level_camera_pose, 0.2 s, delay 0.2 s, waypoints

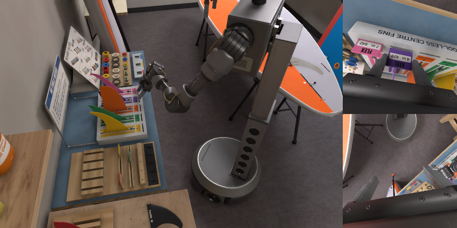R 200 598 1317, 0 100 0, -46 0 -89, 110. L -211 1033 1145, -55 83 -9, 17 0 -99, 59. Base. Camera 1105, -1 73 68, 100 1 0
R550649579500600500454500411110 L447758536445583491517500401059 B500500500

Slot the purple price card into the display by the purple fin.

L447759536445583491517500401056
